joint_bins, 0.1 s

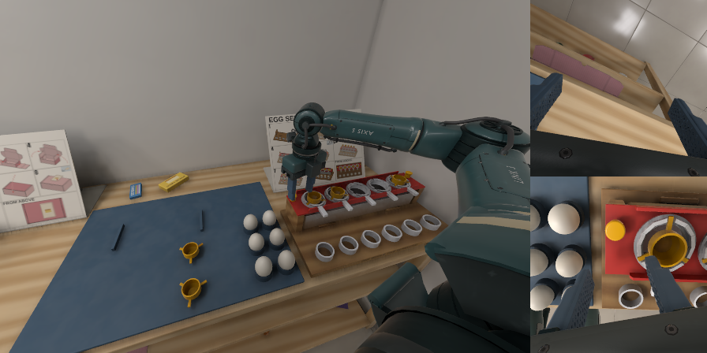R joints 96 70 -94 108 -87 92 37, 420 -348 155, -1 -1 -100, 2 -100 1, 54. L joints 45 103 -38 113 102 -94 15, 314 474 208, 0 0 -100, 0 100 0, 110. Torso joints 386. Base. Head -31 35. Camera 105 -45 510, 70 -41 -58, -51 -86 0

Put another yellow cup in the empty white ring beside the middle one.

130 112 125 127 130 126 142 125 128 128 129 128 128 127 128 255 127 128 128 128 128 128
